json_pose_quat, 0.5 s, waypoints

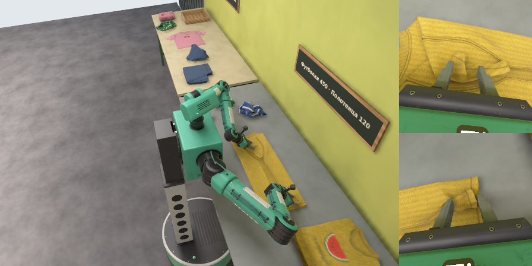R 539 -290 842, 72 0 -69, 0 -100 0, 46. L 462 192 855, 74 0 -67, 0 -100 0, 46. Base. Camera -137 -1124 2297, 13 73 -68, 97 -23 -6
{"right": {"position": [0.539, -0.290, 0.842], "rotation": [0.002, 0.920, 0.001, 0.392], "gripper": 0.046}, "left": {"position": [0.462, 0.192, 0.855], "rotation": [0.002, 0.915, 0.000, 0.404], "gripper": 0.046}, "base": [0.000, 0.000, 0.000]}

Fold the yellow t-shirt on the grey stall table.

{"right": {"position": [0.561, -0.290, 0.874], "rotation": [0.001, 0.971, 0.001, 0.241], "gripper": 0.042}, "left": {"position": [0.495, 0.192, 0.887], "rotation": [-0.001, 0.968, -0.001, 0.250], "gripper": 0.040}}
